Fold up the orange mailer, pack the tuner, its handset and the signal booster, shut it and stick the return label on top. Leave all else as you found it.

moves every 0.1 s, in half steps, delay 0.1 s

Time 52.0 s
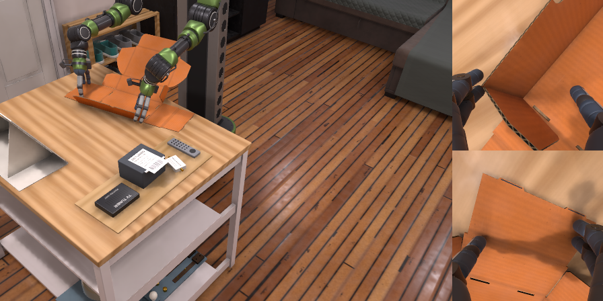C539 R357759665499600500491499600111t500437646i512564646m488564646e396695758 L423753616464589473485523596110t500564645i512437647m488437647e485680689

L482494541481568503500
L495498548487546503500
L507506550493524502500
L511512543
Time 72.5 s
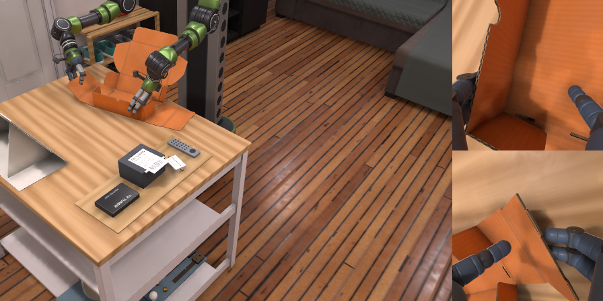C539 R355749660512596474435528571038t500472629i512527631m488528631e388692756 L422754629452586482522531592102t500562645i512445647m488442646e486685696

Rm500497499
hold
Rm500496499
hold
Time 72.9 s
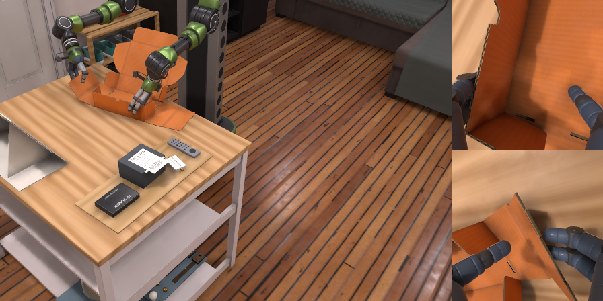C539 R357748660513596474434528570038t500472629i512527631m488528631e389693756 L422754629452586483523531592102t500562645i512445647m488441646e486685696

R509496496499496498500t500505500i500495500m500499500
R523492492493488494500
R537490488490480491500t500505500i500495500m500501500
R546492486488478490500t500505500i500495500m500499500
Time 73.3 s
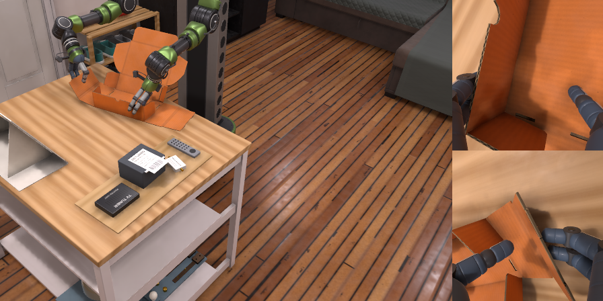C539 R358747659515595473432530567032t500476629i512523631m488529631e388692756 L422754629452586482523531592102t500562645i512445647m488441646e486685696

R543496487489480489500t500505500i500495500m500499499
R537504494489482487500t500505500i500501500
R530514496497482495500t500505500i500501500
R526524497510484515500t500505500
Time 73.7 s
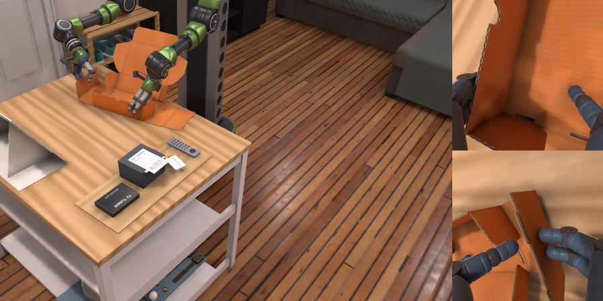C539 R365746657525592469427539556026t500482629i512522631m488529630e388692754 L422754629452586482523531592102t500562645i512445647m488441646e486685696

R522528496524486534500t500505500m500500501
R515526498533490547500t500505500
R508518500533492547500t500505500
R502512501529496544500t500505501i500499500
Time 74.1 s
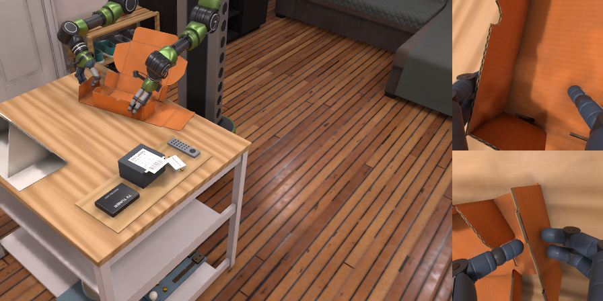C539 R368751657510598483418518554022t500488629i512524631m488529631e390691751 L422754629452586482522532592101t500561645i512445647m488443646e487685697

R504508507525498536500t500505500m500500499
R512502516523500529500t500505500
R515498519517502521500t500501499i500498499m500498499
R512498516t500502497i500496498m500495499
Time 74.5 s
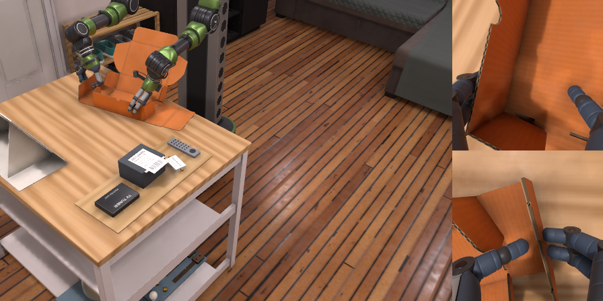C539 R368752659490599497416493553016t500493629i512524631m488530630e393691749 L422754629452586482522532592101t500561645i512445647m488443646e487685697

Rt500503496i500493497m500493498
Rt500504496
R502500501502500501500t500504497i500494498m500494498
Rt500503499i500495499m500496499
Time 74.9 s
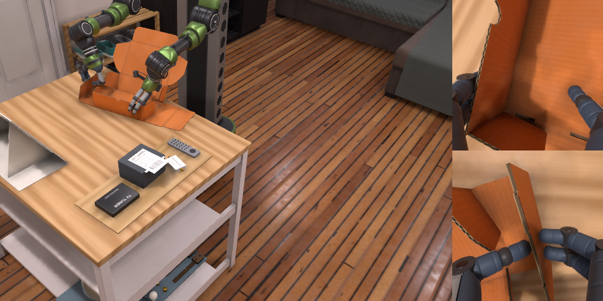C539 R369752661487599500416489554009t500496626i512520629m488524629e395691750 L422754629452586482522532592101t500562645i512445647m488442646e487685697

hold
Rt500502500i500496499m500497499
Rt500502500i500496499m500497500
Ri500495499m500497500
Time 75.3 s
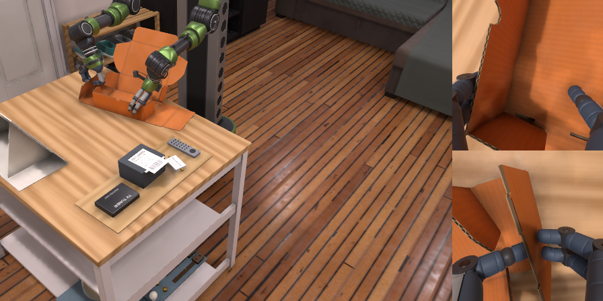C539 R369752661487599500416489553004t500499625i512518629m488522629e395691749 L422754629452586482522532592101t500562645i512445647m488442646e487685697

Rt500502500m500496500
Rm500496499
Rt500503499i500495498
Rm500496499
Ri500494498
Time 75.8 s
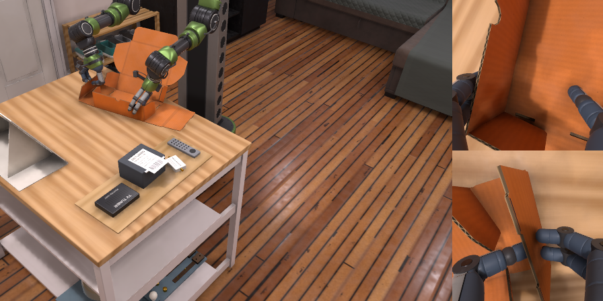C539 R369752661487599500416489553003t500500626i512517630m488522630e395691749 L422754629452586482522532592101t500562645i512445647m488442646e487685697

Rm500495499
hold
Rt500503499
Rm500495498
hold
R503488497498500499500t500503498
R507464496497500495500
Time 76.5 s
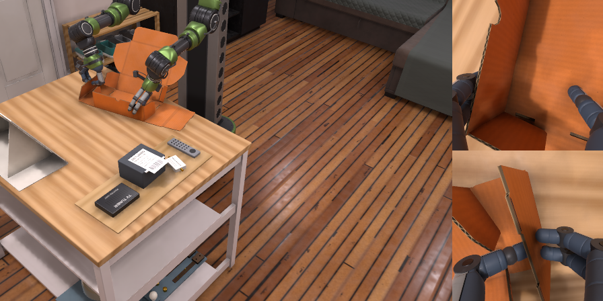C539 R369752661487599500416489553002t500500626i512517630m488521630e395691749 L422754629452586482522532592101t500562645i512445647m488442646e487685697

R519440491494500492500
R538424484494500490500
R554426478494500492500
R564436472494500492500
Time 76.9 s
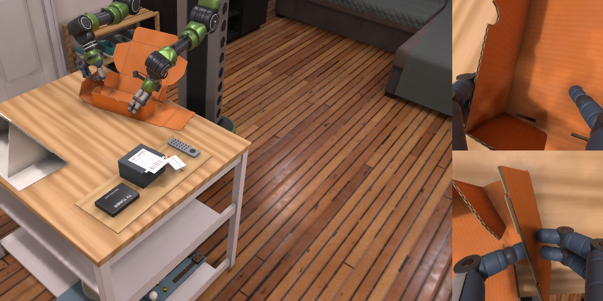C539 R372744660490599498416493553003t500500627i512517631m488522630e395692750 L422754628452586483523531592104t500563645i512444647m488439646e486684696

R564456472
R557474475t500504497
R545486481
R526494489
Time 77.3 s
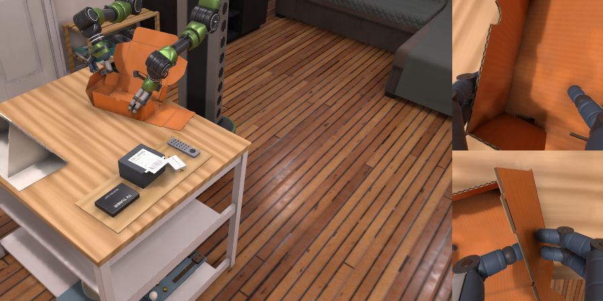C539 R382736655493600496415496553004t500499627i512517631m488522630e398691748 L423754629452586482522532592101t500561645i512445647m488442646e487685697

hold
hold
R502500499
hold
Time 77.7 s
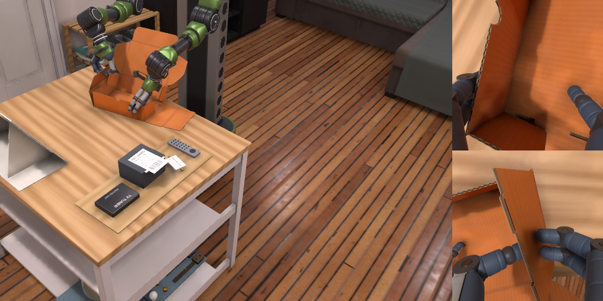C539 R385735654493600496415497553004t500499627i512517631m488522630e399691747 L423754629452586482522532592101t500561645i512445647m488442646e487685697

R500498500t500504497i500495498m500496499
R495488509501502498500t500502499i500498499m500498500
R485474523499504496500t500499500i500501500m500501500
R461456535500508492500t500498500i500502500m500502500
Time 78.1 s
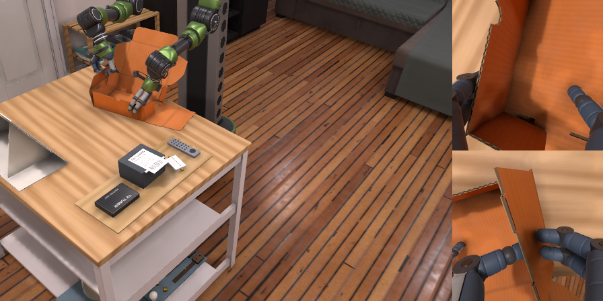C539 R385734654493600496415497553004t500499627i512517631m488522630e399691748 L423754629452586482522532592101t500561645i512445647m488442646e487685697

R433444546499514487500t500496500i500504500m500504500
R396450558500524477500t500495500i500505500m500505500
R371470574500534469500t500481501i500511500m500511504
R365504589502548455500t500473502i500518508m500518515
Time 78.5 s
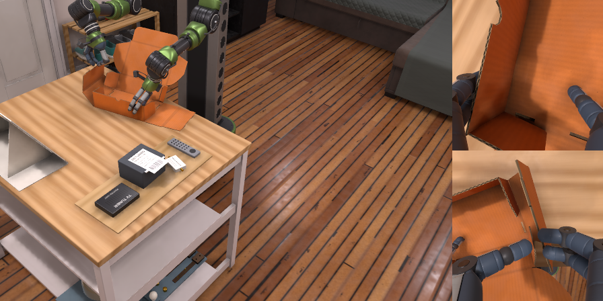C539 R376726661500600495419503559010t500495628i512520631m488525630e395692751 L423754629452586482522532592101t500561645i512445647m488443646e487685697

R374538600502560442500t500467513i500519515m500522515
R408572605501572430500t500474516i500521514m500523511
R447594606501582423500i500511508m500513504
R492600593501588417500t500490507i500506503m500504501
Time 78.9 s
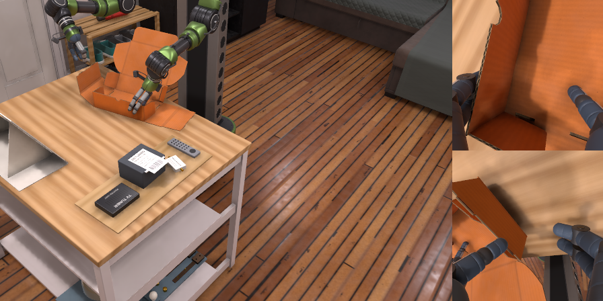C539 R355730677529595491446524581065t500463639i512542644m488548646e387693760 L423754629452586482522532592101t500561645i512445647m488443646e487685697

R528596578501590417500i500500501m500497500
R556582553501588417500m500494500
R576566532501584421500m500493500
R587546510501574430500t500499500m500495500
